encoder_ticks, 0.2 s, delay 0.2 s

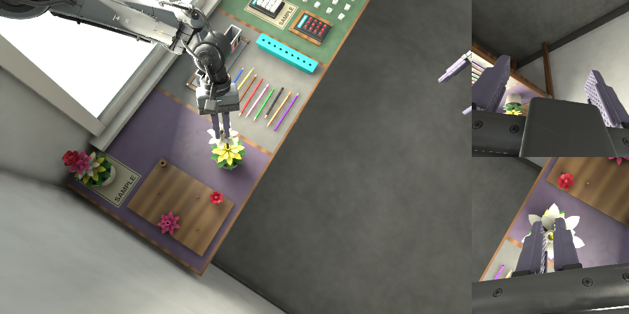R joints -1 72 -84 124 46 -52 -111, 229 -352 241, 51 -17 -84, -31 -95 0, 14. L joints 60 57 -93 106 -47 -13 -152, 414 219 287, 11 -32 -94, 97 -15 17, 94. Torso joints 666. Base. Camera 481 -441 957, -24 12 -96, 44 90 1
2036,2868,1090,3457,2576,1457,784,14,2727,2702,986,3254,1512,1899,314,94,666,0,0,2048

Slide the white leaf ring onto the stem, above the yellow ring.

2054,2865,1101,3451,2526,1463,787,11,2727,2702,986,3254,1512,1900,314,94,666,0,0,2048
